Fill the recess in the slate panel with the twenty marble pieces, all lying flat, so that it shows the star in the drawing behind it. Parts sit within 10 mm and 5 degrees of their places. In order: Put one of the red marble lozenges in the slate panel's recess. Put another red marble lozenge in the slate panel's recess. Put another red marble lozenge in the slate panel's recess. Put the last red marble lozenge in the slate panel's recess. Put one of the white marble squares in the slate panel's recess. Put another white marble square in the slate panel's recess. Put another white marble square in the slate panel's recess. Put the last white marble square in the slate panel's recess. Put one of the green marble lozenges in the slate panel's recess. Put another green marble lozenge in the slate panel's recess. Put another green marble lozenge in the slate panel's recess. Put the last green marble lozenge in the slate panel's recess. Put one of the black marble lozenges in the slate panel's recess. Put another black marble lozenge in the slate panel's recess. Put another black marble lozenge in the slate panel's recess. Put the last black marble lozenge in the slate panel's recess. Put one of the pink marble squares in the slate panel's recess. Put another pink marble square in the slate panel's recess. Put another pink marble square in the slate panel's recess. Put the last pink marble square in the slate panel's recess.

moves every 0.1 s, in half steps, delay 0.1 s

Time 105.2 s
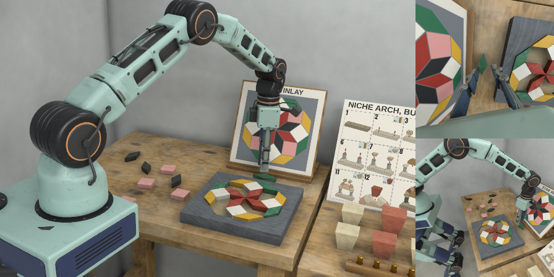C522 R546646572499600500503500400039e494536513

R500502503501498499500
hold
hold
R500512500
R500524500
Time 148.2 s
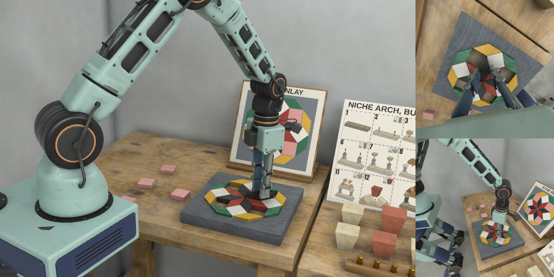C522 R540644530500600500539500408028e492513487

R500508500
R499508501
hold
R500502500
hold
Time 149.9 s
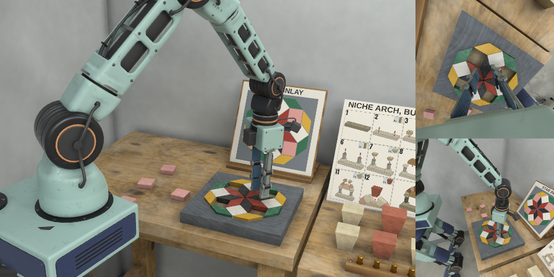C522 R537641530500600501542501409034e490511487

R427472518499474501500
R417484522500470500500
R411494522500468500500
R411500522500468500500
R411506522499468501500
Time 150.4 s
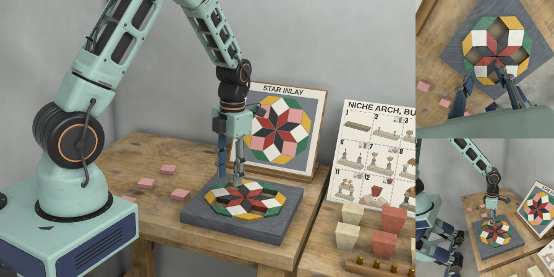C522 R515637536500600500565500424055e478503486

R410510524499466501500
R413518524499468501500
R418524521501468501500
R431528516501468501500
R445528513500470500500
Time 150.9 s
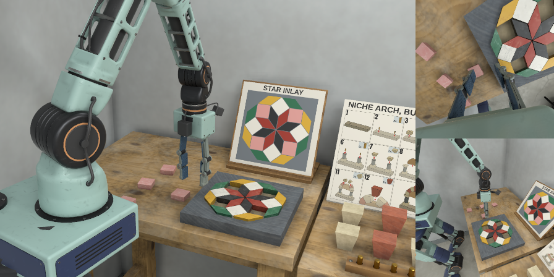C522 R492643542500600500586500448055e472503491

R465520510499478501500
R479514504500484503500
R492506503501492501500
hold
hold
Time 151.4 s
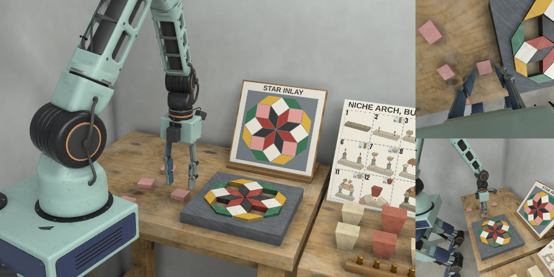C522 R486646543499600500591500460055e472504494

R500500500
R500502500
R500512500
R500520500
R500524500
R500522500
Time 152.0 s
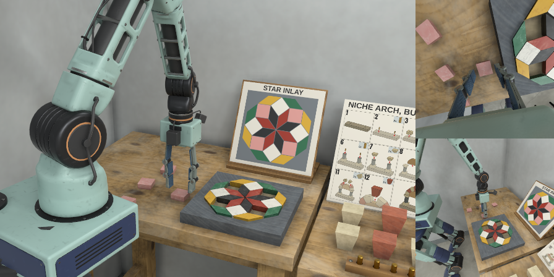C522 R486650543499600500591501459055e474506496

R500514500
R500508500500500500482
R500504500
R500504500
hold
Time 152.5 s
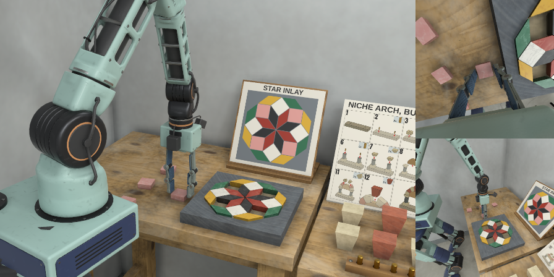C522 R486652543499600500591501459041e474507498

hold
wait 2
R500490500
R501478499
R513458493
R527446484
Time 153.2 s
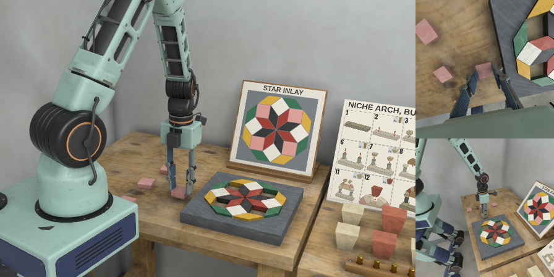C522 R487647543500600500591500459041e473504494

R552446470e508476443
R573458457
R586478450500498500500
R588492447
R588500447499498499500
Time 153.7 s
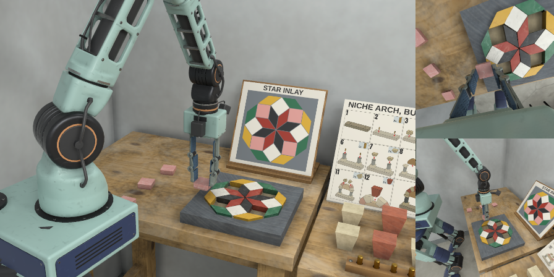C522 R507638531499600500592501460041e478501481

R591502447
R591506447500498500500
R586508450500498500500
R576510454
R560510464500498497500
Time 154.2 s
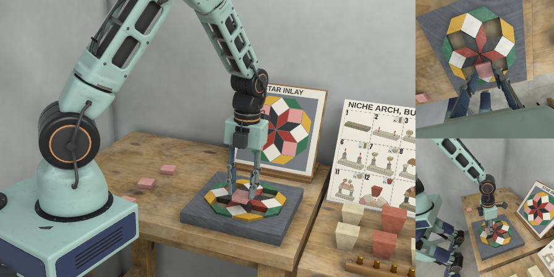C522 R531640517499600500592501462041e488505474

R541508475
R525506486
R511502494
R504500499
hold
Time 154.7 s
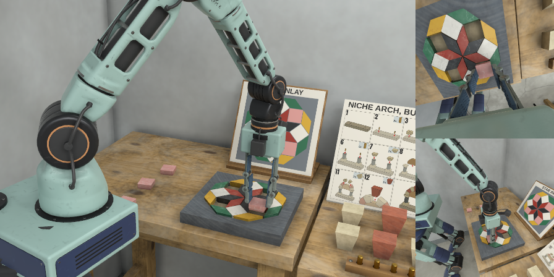C522 R537641513500600500593500463041e491507473

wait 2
R499504499
R497506500
R497508500
R499510499
R500510497
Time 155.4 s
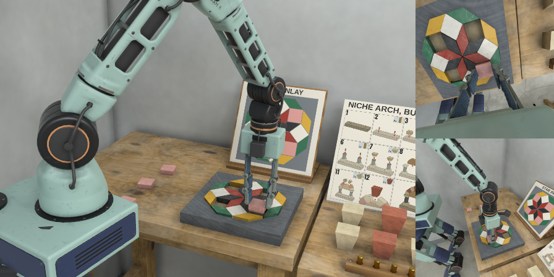C522 R537643513500600500593500463041e492508473

R500508500
R500508500
R500510500
R500508500
R500506500
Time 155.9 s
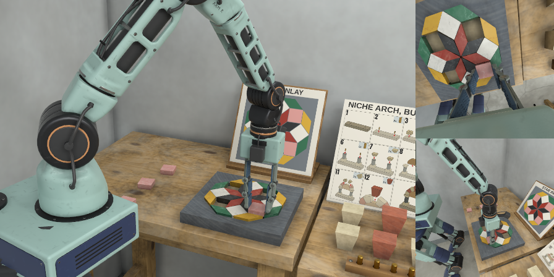C522 R537645513500600500593500463041e493509474

hold
hold
hold
R500500500499500501510
R500500500499500501507
R501500501500500500500
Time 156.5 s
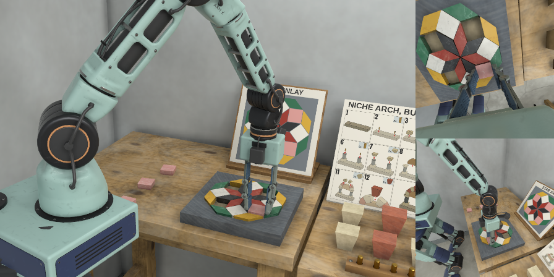C522 R537646513499600500593501463044e494509474

hold
hold
hold
R497486500
R490472502
R463464506
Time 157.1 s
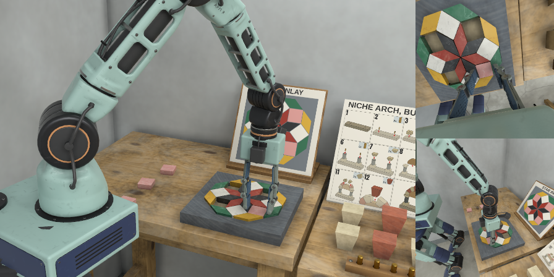C522 R537644513500600500593500463048e492507473

R434466513500500500508
R413476518
R398488521
R397496522
R398500521499502501500e458482506
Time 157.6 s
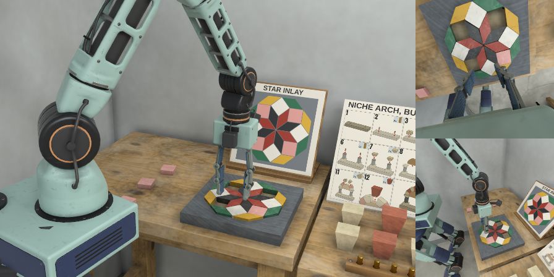C522 R515637517500600500593500463056e476499475

R396500521
R394500522
R397500522
R396502521
R396504521
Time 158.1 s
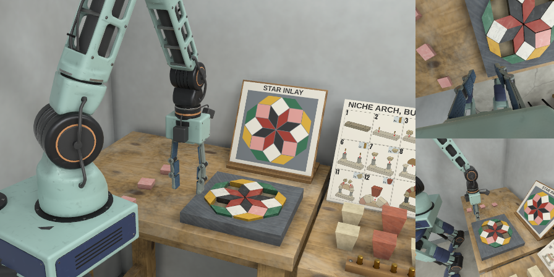C522 R486637523500600500592500462056e464495477

R396508521
R400516522501502501500
R404524521
R418528518
R437528513
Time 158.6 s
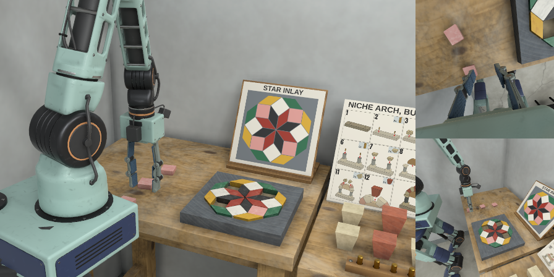C522 R459641529500600500592499461056e456495486

R456522508
R475514506
R489508503
hold
R500500500
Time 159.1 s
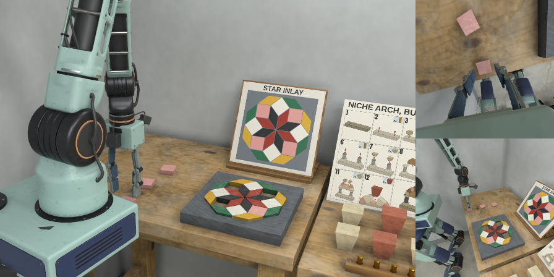C522 R450646531500600500592500461056e455497491

hold
R500502500
R499510501
R499520501
R500524500
R500522500
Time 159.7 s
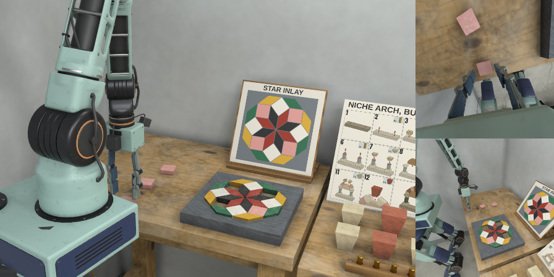C522 R450649531499600500592500461056e456499494

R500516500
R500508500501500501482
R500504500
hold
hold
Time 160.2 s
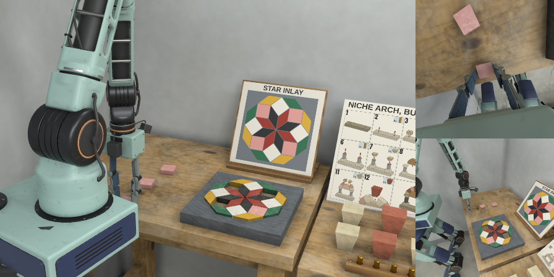C522 R450652531499600500592501461041e456500497

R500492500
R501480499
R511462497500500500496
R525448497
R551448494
